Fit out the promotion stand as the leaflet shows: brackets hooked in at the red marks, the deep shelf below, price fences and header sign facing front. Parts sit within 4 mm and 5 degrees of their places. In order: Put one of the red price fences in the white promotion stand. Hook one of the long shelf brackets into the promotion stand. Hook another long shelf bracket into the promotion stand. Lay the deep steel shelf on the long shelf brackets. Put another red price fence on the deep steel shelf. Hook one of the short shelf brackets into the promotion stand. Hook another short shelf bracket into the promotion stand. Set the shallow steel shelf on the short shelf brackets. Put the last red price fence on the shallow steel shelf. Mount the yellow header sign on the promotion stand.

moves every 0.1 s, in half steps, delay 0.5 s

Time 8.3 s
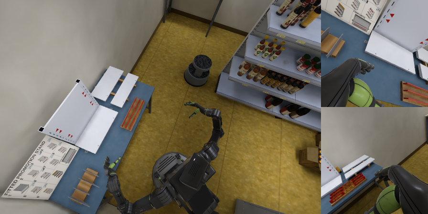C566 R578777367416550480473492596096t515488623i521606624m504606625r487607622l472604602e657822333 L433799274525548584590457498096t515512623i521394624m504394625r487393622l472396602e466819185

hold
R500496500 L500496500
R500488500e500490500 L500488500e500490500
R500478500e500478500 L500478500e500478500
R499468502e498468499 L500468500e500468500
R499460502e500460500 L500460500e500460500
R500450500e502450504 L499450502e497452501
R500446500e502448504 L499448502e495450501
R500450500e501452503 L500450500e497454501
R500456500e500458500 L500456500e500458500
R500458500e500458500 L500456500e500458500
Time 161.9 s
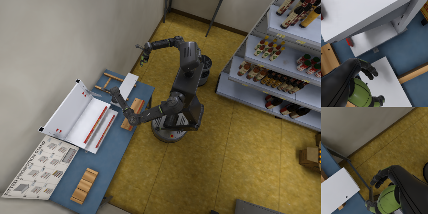C566 R474800497473575440494561579035t515522624i523572626m506573625r490541566l478539560e564751527 L418814411505574567527434570046t515484625i524422626m506423626r490460566l478460559e470762337

hold
hold
hold
hold
hold
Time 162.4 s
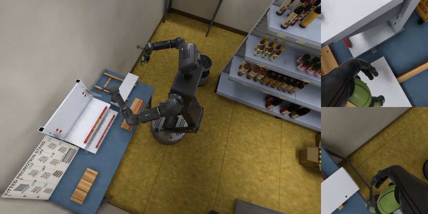C566 R475801500472574439495562578035t515522624i523572626m506573625r490541566l478539560e564751527 L419813414506574566529435570046t515484625i524422626m506423626r490460566l478460559e469762337

R496510500497506501500 L505502499502500501500
R486522496492512502500 L509508496504498500500
R478538494488518505500 L512514495504498500500
R472546496485524505500 L514516496506498501500
R471556495483528506500 L518520497507498500500
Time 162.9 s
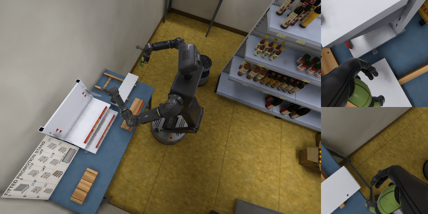C566 R475801498473575439495562579035t515522624i523572626m506573625r490541566l478539560e564751527 L419813413506574567528435570046t515484625i524422626m506423626r490460566l478460559e469762337

R470556496481530505500 L521522496509498501500
R471558495481530505500 L522522494509498501500
R469558494480530507500 L522520494509496501500
R473554494482528508500 L519516495507496500500
R479544497485524505500 L516514496505498499500
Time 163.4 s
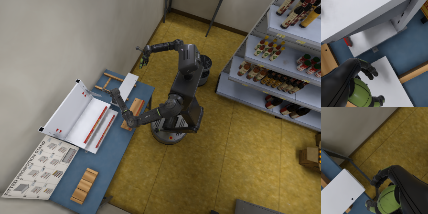C566 R469810498461567437504569572035t515522624i523572626m506573625r490541566l478539560e562758523 L421817413505571570528432568046t515484625i524422626m506423626r490460566l478460559e472765334

R485532498488518505500 L512510495
R489522496491514504500 L509506496503498499500
R497510498 L506500497
hold
hold
